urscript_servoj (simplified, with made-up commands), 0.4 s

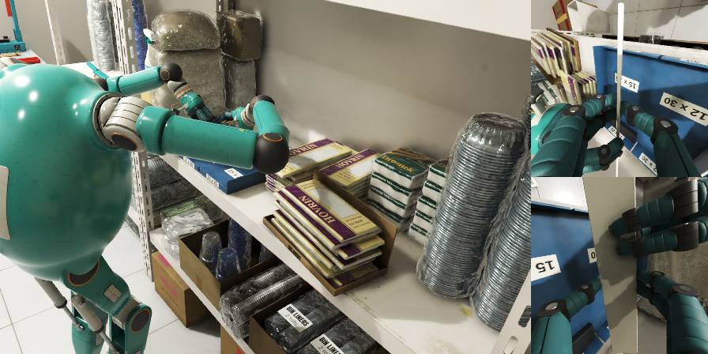R joints 46 80 -33 112 113 -48 -40, 476 -198 977, 28 72 -64, 23 59 77, 46, tips 0 -33 145, 12 30 147, -12 31 147. L joints 77 23 -49 99 75 -69 -25, 423 -165 981, 1 -68 -73, 26 71 -66, 0, tips 0 7 145, 12 -8 146, -12 -8 146. Torso joints 464. Base. Camera -595 -968 1564, 75 43 -50, 52 -85 5
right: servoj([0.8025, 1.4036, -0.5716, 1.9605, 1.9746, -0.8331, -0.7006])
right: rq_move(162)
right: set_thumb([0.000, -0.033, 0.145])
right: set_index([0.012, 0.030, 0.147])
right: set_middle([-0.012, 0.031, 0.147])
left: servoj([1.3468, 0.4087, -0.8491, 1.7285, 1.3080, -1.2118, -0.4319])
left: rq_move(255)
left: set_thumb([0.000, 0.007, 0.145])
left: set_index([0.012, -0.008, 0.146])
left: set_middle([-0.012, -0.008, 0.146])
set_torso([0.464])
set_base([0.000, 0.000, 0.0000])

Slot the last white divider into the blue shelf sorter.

right: servoj([0.8038, 1.4040, -0.5727, 1.9613, 1.9738, -0.8332, -0.6961])
right: rq_move(144)
right: set_thumb([0.000, -0.038, 0.146])
right: set_index([0.012, 0.035, 0.147])
right: set_middle([-0.012, 0.036, 0.147])
left: servoj([1.3471, 0.4082, -0.8501, 1.7283, 1.3065, -1.2114, -0.4316])
left: set_thumb([0.000, -0.021, 0.127])
left: set_index([0.012, 0.014, 0.134])
left: set_middle([-0.012, 0.014, 0.133])
